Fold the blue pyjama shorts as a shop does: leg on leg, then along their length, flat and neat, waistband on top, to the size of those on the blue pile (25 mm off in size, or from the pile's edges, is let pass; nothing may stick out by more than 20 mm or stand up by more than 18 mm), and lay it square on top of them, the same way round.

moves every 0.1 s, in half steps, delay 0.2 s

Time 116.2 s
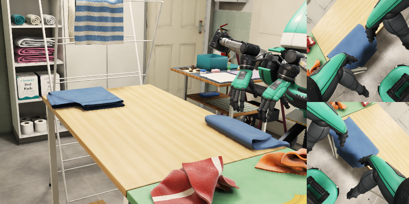C517 R604601594532593515433534434096t515488623i521606624m504607625r488607622l472603603e587549688 L620602564531594517591466523096t515512623i521398626m504394626r487394622l472399604e678579499

hold
hold
hold
hold
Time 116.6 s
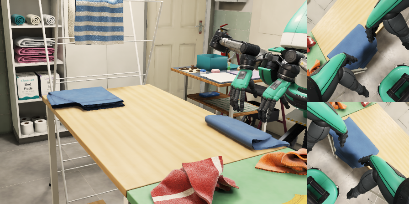C517 R604601594532593515433534434096t515488623i521606624m504607625r488607622l472603603e587549688 L620602564531594517591466523096t515512623i521398626m504394626r487394622l472399604e678579499

hold
hold
hold
hold
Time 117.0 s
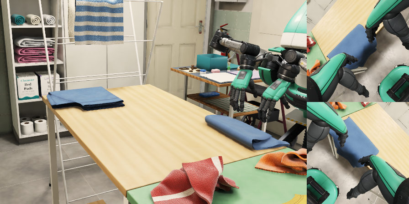C517 R604601594532593515433534434096t515488623i521606624m504607625r488607622l472603603e587549688 L620602564531594517591466523096t515512623i521398626m504394626r487394622l472399604e678579499

hold
hold
hold
hold
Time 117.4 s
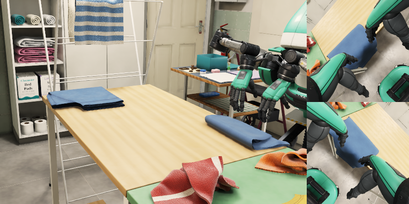C517 R604601594532593515433534434096t515488623i521606624m504607625r488607622l472603603e587549688 L620602564531594517591466523096t515512623i521398626m504394626r487394622l472399604e678579499

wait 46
R499498498t500503501i500497501m500496500r500497500l500499501 L499498498t500499500i500498499m500501499l500498499
R488494492497500503500t500502501i500498501m500497500l500499500 L488494489498498504500t500497501i500499500m500501500r500502500
R474490485494500505500t500504501i500496501l500498501 L476488479498494507500t500488503i500504501m500505500r500505500l500501500
R466488479494502508500t500503501m500497500r500497500 L467486471498492510500t500496501i500499499
R461488476492502509500t500505501i500496500r500498500l500501500 L464486468496494511500t500491502i500501500m500501500r500505500l500503502
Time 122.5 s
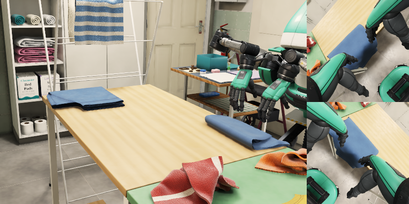C517 R602600593531594514432532434096t515489624i521604625m504604625r488604622l472602603e587549687 L619601562529594517591468524096t515511623i521399626m504395625r487395622l472397603e678579499

R459488475492500509500i500497500m500499500r500495500l500499501 L461488465496494511500t500481501i500506501m500504500r500504500
R456488474492500509500t500508501i500495501m500498500r500494500l500495503e498498494 L458488465496492511500t500498500i500504500m500504500r500504500l500504502
R455492473491500511500t500500499i500497500m500497500r499499500l500499500e501492492 L457490463495492512500t500502498r500505500l500501501
R452494473491502511500t500503499i500495500m500495500r499496500l500497501e498498489 L456494462496492514500t500506498i500500499m500504500r500505500l500503502
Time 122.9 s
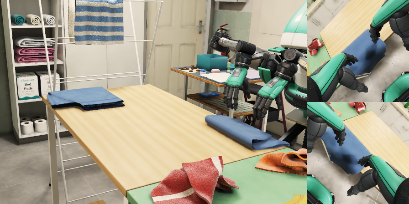C517 R593598588525596509430525433090t515495625i521599625m504601625r488600622l472601604e586549685 L610599555521596516592475530078t515494626i521404627m504399626r487401622l472401605e679578499

R451496471492502509500t500502499m500495500r500496500e494504487 L455498460495490512500i500502499m500504500r500505500l500504502
R451500471492500509500t500505500i500496500m500495500r500493500l500494503e494504484 L453500459495490512500t500496500i500503500m500505500r500505500l500503501
R452502470492500509500t500506500i500496500m500495500l500493503 L453502461495492512500t500495500i500504500m500505500r500505500l500505502
R452504473494502511500t500506500i500495500m500495500r500496500l500492503 L456504462495492510500t500495500i500505500m500505500r500505500l500505502e498498501
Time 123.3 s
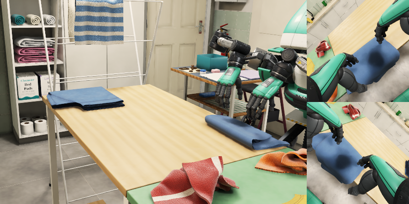C517 R583597581519598503428516432081t515499624i521593625m504596625r487595622l472598605e585549682 L600598547512598514592484536078t515499624i521407625m504405626r487407622l473406607e678579499

R454504471492502509500t500505500i500496500m500495500r500496500 L456504462495492510500t500496500m500505500r500504500
R455506473494502508500t500505500i500496500m500495500r500496500l500495501 L457506463495492510500t500496500i500504500m500505500r500505500l500504500
R459510475494502508500t500505500i500495500m499495500r500496500 L460512466495492510500t500496500i500505500m500505500l500503500
R461510476494500508500t500505500m499495500r500496500l500496500 L461510468497492508500t500496500m500505500r500504500l500503500
